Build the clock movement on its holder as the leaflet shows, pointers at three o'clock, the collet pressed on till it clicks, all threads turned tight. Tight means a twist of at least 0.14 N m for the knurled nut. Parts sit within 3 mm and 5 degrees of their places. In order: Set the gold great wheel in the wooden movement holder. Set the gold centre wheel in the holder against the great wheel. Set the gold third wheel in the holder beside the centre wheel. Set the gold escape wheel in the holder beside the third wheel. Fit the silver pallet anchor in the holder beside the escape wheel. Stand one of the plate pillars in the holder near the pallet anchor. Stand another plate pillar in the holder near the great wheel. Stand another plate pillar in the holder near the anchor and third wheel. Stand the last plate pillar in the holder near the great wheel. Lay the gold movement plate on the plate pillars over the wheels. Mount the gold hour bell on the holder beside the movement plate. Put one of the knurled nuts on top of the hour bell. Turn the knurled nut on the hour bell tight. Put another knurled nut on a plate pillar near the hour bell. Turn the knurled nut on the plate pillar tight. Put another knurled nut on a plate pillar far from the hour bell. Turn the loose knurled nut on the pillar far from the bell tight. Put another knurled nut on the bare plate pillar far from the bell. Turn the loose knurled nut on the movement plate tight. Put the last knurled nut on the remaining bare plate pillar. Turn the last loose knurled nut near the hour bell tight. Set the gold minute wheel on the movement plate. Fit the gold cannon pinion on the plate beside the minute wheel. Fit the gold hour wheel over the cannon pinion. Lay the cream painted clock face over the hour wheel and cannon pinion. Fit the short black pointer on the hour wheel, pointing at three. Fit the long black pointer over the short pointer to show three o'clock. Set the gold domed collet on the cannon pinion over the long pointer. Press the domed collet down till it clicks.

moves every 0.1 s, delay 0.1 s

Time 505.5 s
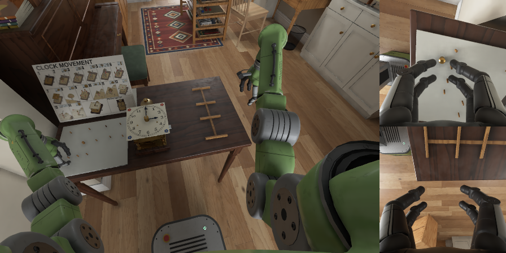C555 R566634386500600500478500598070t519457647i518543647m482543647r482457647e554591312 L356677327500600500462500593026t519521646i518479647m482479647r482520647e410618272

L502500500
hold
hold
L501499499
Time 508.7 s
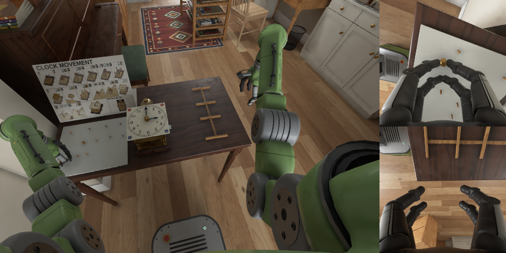C555 R566634386500600500478500598070t519457647i518543647m482543647r482457647e554591312 L357676327500600500451500587009t519513646i518488647m482495645r482505645e411618272

L530483513500501500500
L542485518500502500500
L547483520
L549482520500502499500
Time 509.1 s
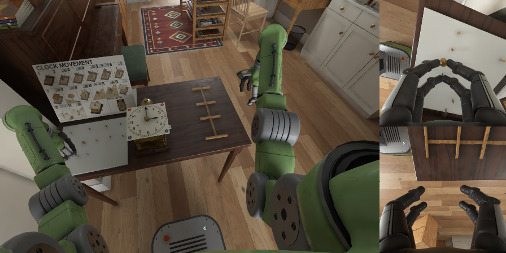C555 R566634386500600500478500598070t519457647i518543647m482543647r482457647e554591312 L368669332499600500452499588009t519513646i518488647m482495645r482505645e417616273

L550482521
L549483521499502499500
L549483520499502499500
L549482521500502499500
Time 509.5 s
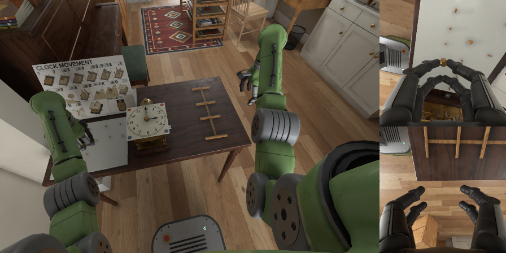C555 R566634386500600500478500598070t519457647i518543647m482543647r482457647e554591312 L388661341499600500454500589009t519513646i518488647m482495645r482505645e426614275

L549482520500502499500
L549482521500502499500
L549482520500502499500
L549483520500502499500
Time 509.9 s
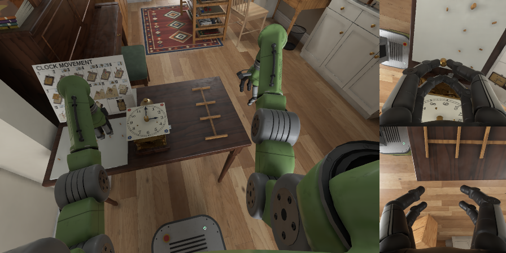C555 R566634386500600500478500598070t519457647i518543647m482543647r482457647e554591312 L409654351499600500457500590009t519513646i518488647m482495645r482505645e433608279

L549484520
L549485521500502499500
L549485521
L549488520501502500500
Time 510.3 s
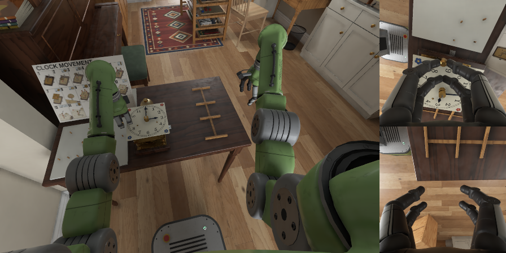C555 R566634386500600500478500598070t519457647i518543647m482543647r482457647e554591312 L431647360500600499459500591009t519513646i518488647m482495645r482505645e441602286

L548491519501502500500
L540493516
L529495512500501499500
L515503506
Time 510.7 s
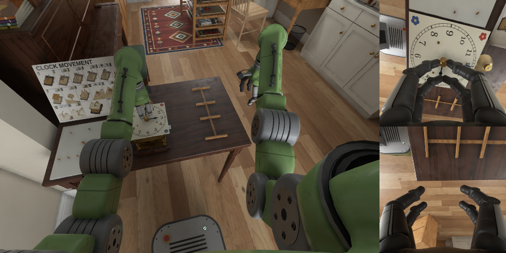C555 R566634386500600500478500598070t519457647i518543647m482543647r482457647e554591312 L451643369499600499461500592009t519513646i518488647m482495645r482505645e449596293

L504510501
L499508498
L499502498
L499500498501500500500
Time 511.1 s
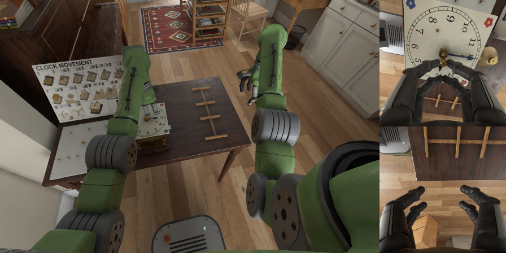C555 R566634386500600500478500598070t519457647i518543647m482543647r482457647e554591312 L455646371500600499462501592009t519513646i518488647m482495645r482505645e451596295

hold
hold
hold
L499499499
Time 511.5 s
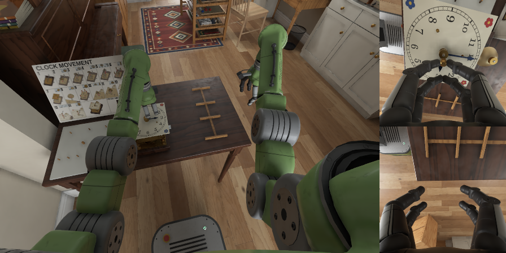C555 R566634386500600500478500598070t519457647i518543647m482543647r482457647e554591312 L455646371500600500462500592009t519513646i518488647m482495645r482505645e451597294

L497499498
L492499496
L491499495
L494500496
L498501498
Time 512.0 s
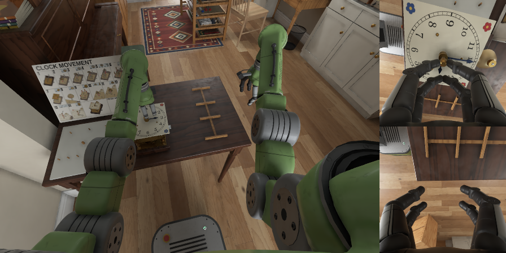C555 R566634386500600500478500598070t519457647i518543647m482543647r482457647e554591312 L453646370500600500462500592009t519513646i518488647m482495645r482505645e450597294

L499502499
hold
L500502498
L500502498
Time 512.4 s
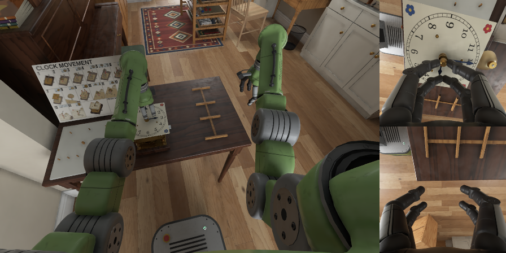C555 R566634386500600500478500598070t519457647i518543647m482543647r482457647e554591312 L452647370500600500462500592009t519513646i518488647m482495645r482505645e450598293

L499503498
hold
L499500499
hold
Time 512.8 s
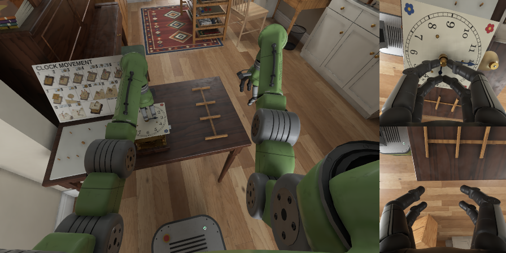C555 R566634386500600500478500598070t519457647i518543647m482543647r482457647e554591312 L452648370500600500462500592009t519513646i518488647m482495645r482505645e450598293

hold
hold
hold
hold
L498499498
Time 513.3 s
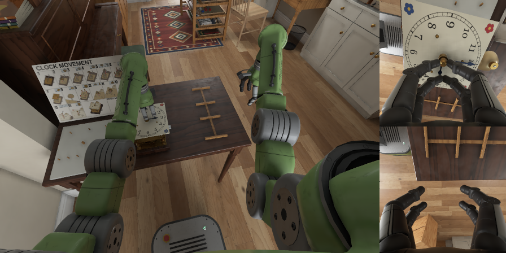C555 R566634386500600500478500598070t519457647i518543647m482543647r482457647e554591312 L452648370500600500462500592009t519513646i518488647m482495645r482505645e450598293

hold
hold
hold
Lt500493497i500510496m500509496r500491496
L499498499t500501500i500501500m500501500r500499500
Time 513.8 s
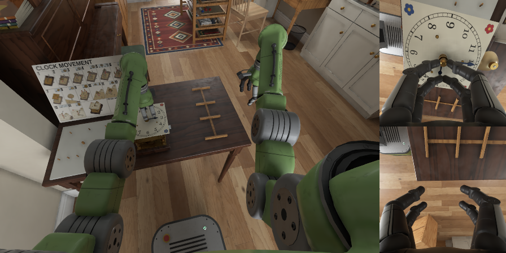C555 R566634386500600500478500598070t519457647i518543647m482543647r482457647e554591312 L452648369500600500462500592009t519513646i518488647m482495645r482505645e450598293

Li500499500m500499500r500501500
Lt500501500i500499500m500498500r500501500
L499497498t500502499i500499499m500498499r500502499
L499494498t500503500i500498500m500498500
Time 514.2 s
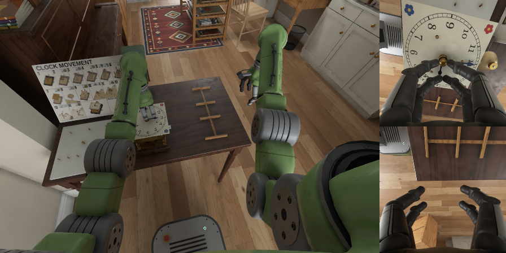C555 R566634386500600500478500598070t519457647i518543647m482543647r482457647e554591312 L452647370500600500462500592013t519515647i518486647m482493646r482508646e450598293

L499491498t500506500i500494499m500490500r500510500
L500490499t500504500m500489501r500511501
L500493499t500501500i500496500
hold
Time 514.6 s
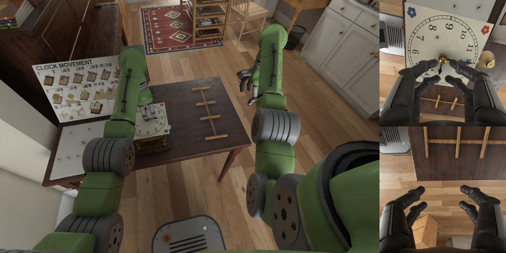C555 R566634386500600500478500598070t519457647i518543647m482543647r482457647e554591312 L452644370500600500462500592023t519521646i518482646m482485646r482515646e450596293

L499499498
hold
Lt500498500i500503500m500502500r500498500
L499500498t500496500i500505500m500504500r500496500
L500501499t500496500i500505500
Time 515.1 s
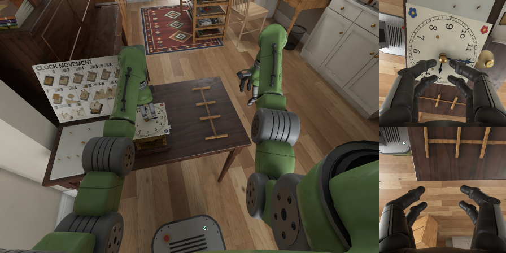C555 R566634386500600500478500598070t519457647i518543647m482543647r482457647e554591312 L452644369500600500462500592021t519519646i518481647m482482646r482518646e450596293

L500501499t500496500i500505500m500504500r500496500
Lt500496500i500505500m500504500r500496500
L499501498t500496500i500505500m500504500r500496500
L499503498t500496500i500505499m500504500r500496500
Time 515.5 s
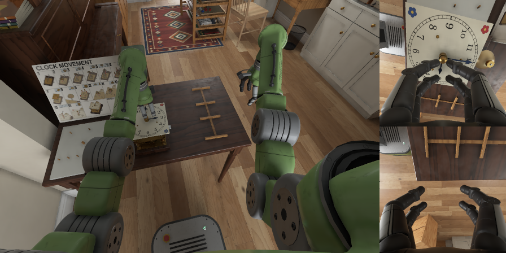C555 R566634386500600500478500598070t519457647i518543647m482543647r482457647e554591312 L452644370500600500462500592010t519513646i518487647m482487646r482513646e450596293

L499505498t500496500i500506499m500504500r500496500
L499505499t500496500i500505500m500504500r500496500
L499505499t500496500i500504500m500504500r500496500
L499506498t500501500i500499500m500504500r500496500
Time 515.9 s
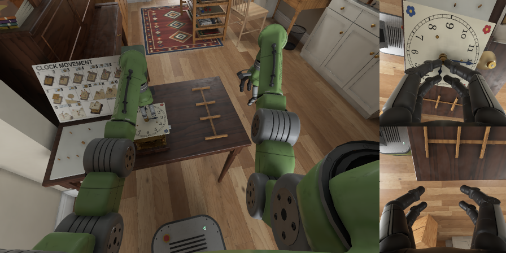C555 R566634386500600500478500598070t519457647i518543647m482543647r482457647e554591312 L452646370500600500462500592001t519509646i518491647m482491646r482509646e450597293

L499508498t499499500i500502499m500501500r500499500
L499510498t499494497i500510496m500507496r500493496
L500510498
L499509498
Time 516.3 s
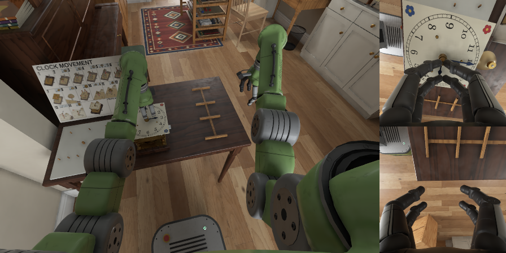C555 R566634386500600500478500598070t519457647i518543647m482543647r482457647e554591313 L452647370499600500462499592001t518508646i518491646m482494646r482506646e450598294

L499505498
L499501498
L499496499
L499492498
